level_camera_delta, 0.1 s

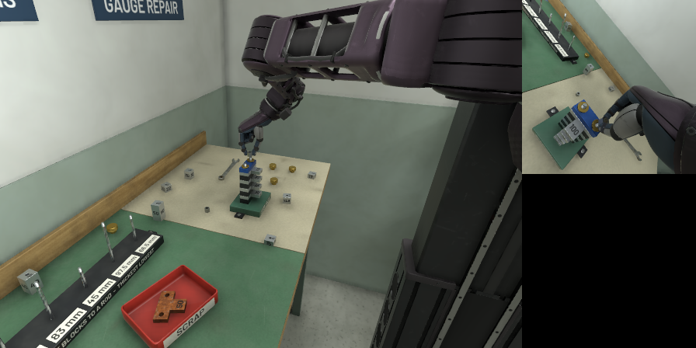R -23 334 760, 0 100 0, -100 0 6, 1, tips 13 30 104, 13 50 106, 6 38 53, -9 36 47, -18 35 42. Base. Camera 1344, 1 47 88, 100 -2 0

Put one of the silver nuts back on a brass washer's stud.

R503500500500500500499t502513496i502488496m500499501r500499501l500500500 B500500500
